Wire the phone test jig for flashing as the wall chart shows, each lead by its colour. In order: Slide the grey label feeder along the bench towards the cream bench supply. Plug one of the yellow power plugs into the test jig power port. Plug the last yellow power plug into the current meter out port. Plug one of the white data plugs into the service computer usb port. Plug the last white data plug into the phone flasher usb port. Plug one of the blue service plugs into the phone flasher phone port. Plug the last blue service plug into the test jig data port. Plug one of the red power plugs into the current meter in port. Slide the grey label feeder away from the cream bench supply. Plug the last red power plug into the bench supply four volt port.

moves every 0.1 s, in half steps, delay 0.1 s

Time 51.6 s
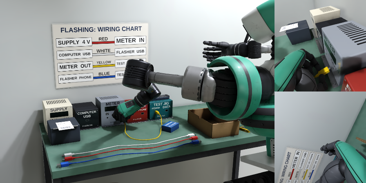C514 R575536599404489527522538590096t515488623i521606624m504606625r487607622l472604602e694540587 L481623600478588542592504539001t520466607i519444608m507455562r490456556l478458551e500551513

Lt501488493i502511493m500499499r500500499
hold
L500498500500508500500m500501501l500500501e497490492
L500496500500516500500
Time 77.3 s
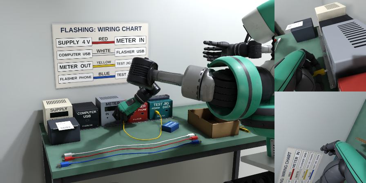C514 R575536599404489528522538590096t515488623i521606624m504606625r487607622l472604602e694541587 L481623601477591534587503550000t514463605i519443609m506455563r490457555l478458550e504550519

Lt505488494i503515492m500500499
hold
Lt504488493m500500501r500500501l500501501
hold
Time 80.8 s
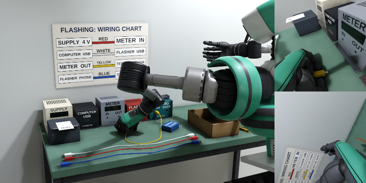C514 R575536599404489528522538590096t515488623i521606624m504606625r487607622l472604602e694541587 L487631586485591538593500536013t514474607i517434608m506456568r490458559l478459553e496551504

Lr500500503
Lm500500503r500500502l500500502
L500496500r500500502
L500494500
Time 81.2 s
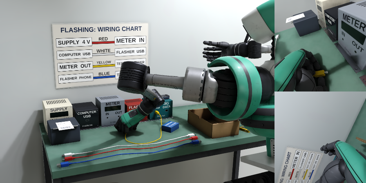C514 R575536599404489528522538590096t515488623i521606624m504606625r487607622l472604602e694541587 L487631586485591538593500536010t517471606i517435608m506457573r490459564l478460557e496551504

L500490500m500499501r500500502l500500502
L499486498r500501501
L499486498l501500501
hold
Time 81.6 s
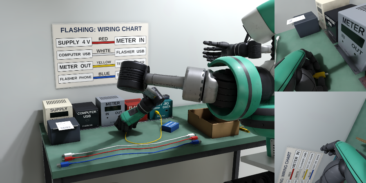C514 R575536599404489527522538590096t515488623i521606624m504606625r487607622l472604602e694541587 L487629586485591538593500536010t517471606i517435608m506456574r490460566l478460559e496551503

hold
L500500500
hold
L500500497503504500500t501501500
L501502494508512501500
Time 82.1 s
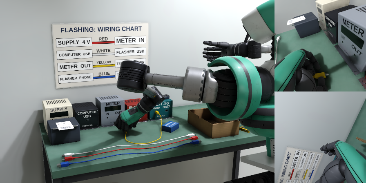C514 R575536599404489528522538590096t515488623i521606624m504606625r487607622l472604602e694541587 L487628586485591539594500535010t517471606i517435608m506456574r490460566l479460559e496550503

L500504490514520502500
L501504487518526505500
L501506487518526505500
L502510489517524503500
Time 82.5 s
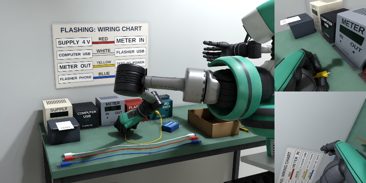C514 R575536599404489527522538590096t515488623i521606624m504606625r487607622l472604602e694541587 L487629584490586550598500520011t518472606i517435608m506456574r490460566l479460559e493552494

L503512493511518502500
L500514497
L500512500
Ll500501501
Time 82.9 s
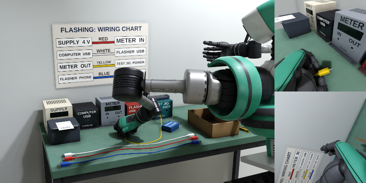C514 R575536599404489527522538590096t515488623i521606624m504606625r487607622l472604602e694541587 L487631583494582556599500510011t518472606i517435608m506456574r490460566l479461559e492554488

hold
hold
Lt500495500i501505500
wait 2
Li500505500
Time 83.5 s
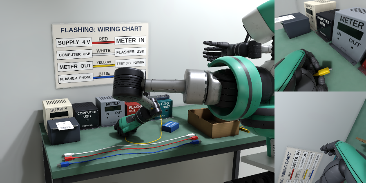C514 R575536599404489528522538590096t515488623i521606624m504606625r487607622l472604602e694541587 L488632583494583556599500510006t518468606i518438608m506456574r490460566l479461560e492554488

Li500505500
Lt499498500i500505500
Lt500498499i501504498
Lt502487493i503513492m500500497r500499498l500499498
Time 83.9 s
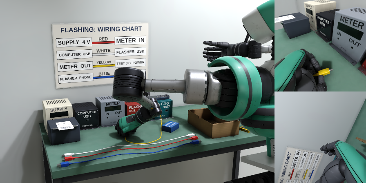C514 R575536599404489527522538590096t515488623i521606624m504606625r487607622l472604602e694541587 L488632583494583556599500510002t518467606i518443608m507456574r490460566l479461560e492554488

Lt503478486i505521485r500500497l501500497
Lt503475484i505523483m500500497l501500497
Lm500500497r500500497l501500497
Lt503475483m500500497r500500497
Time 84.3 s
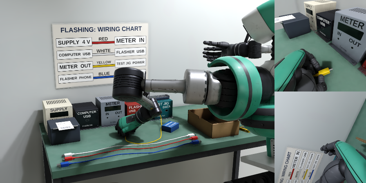C514 R575536599404489527522538590096t515488623i521606624m504606625r487607622l472604602e694541587 L487632583494583556599500510001t518466606i519443608m507456571r490460564l479461557e492554488

Li505524482m500500497r500500497l500500498
Lm500500497r500500497l500500498
hold
L500498500t503474482m500500497r500499497l500499498
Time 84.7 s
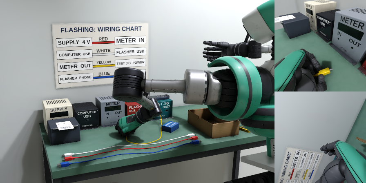C514 R575536599404489527522538590096t515488623i521606624m504606625r487607622l472604602e694541587 L487632583494582556599500510001t518465607i519443608m507456568r490460560l479461554e492554488

L500488500
L500472503498496501500t503476483i505523482m500500497l500499498
L497456507496492501500t502479487i504520486m500500497r499499498l500499498
L493458515492486499500t501483490i503517489
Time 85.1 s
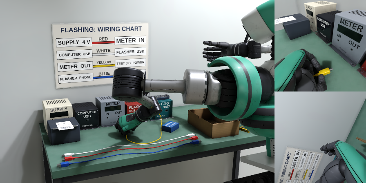C514 R575536599404489528522538590096t515488623i521606624m504606625r487607622l472604602e694541587 L487629583493583556599500511001t518465607i519443609m507456565r491460558l479460552e492553487

L489470522484476499500t501486493i503514492m500499498l500499499
L491482526480470499500r500498499
L497484527482468498500t501485491i503515490m500499500l500499500
L496490532483474497500t502482489i504517488
